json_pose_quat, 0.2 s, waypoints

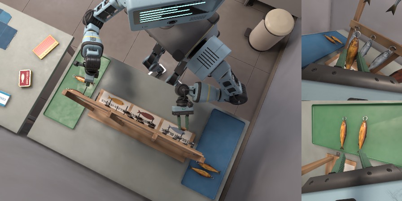R 517 -189 110, 39 -8 -92, -71 -66 -24, 42. L 322 393 141, 65 72 -24, 76 -64 12, 30. Base. Camera 520 329 1447, -13 -13 -98, -71 70 0
{"right": {"position": [0.517, -0.189, 0.110], "rotation": [0.045, -0.889, 0.410, -0.199], "gripper": 0.042}, "left": {"position": [0.322, 0.393, 0.141], "rotation": [0.217, -0.698, -0.362, -0.579], "gripper": 0.030}, "base": [0.000, 0.000, 0.000]}

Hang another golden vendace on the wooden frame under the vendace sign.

{"right": {"position": [0.526, -0.214, 0.094], "rotation": [0.032, -0.878, 0.459, -0.135]}, "left": {"position": [0.342, 0.347, 0.155], "rotation": [0.198, -0.709, -0.288, -0.612], "gripper": 0.028}}
